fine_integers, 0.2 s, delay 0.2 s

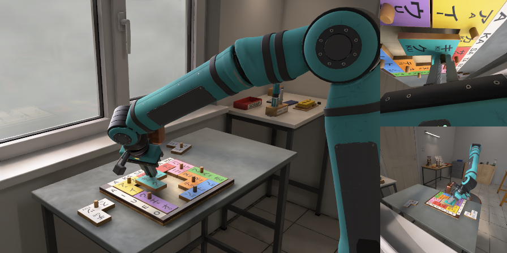R 730 36 57, 22 -51 -83, 92 40 0, 11. Camera -62 665 534, 67 -67 -31, -71 -71 1
73015,3620,5728,14321,21826,-4392,1053

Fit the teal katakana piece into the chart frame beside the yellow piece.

73009,3706,5312,14182,21909,-4280,0
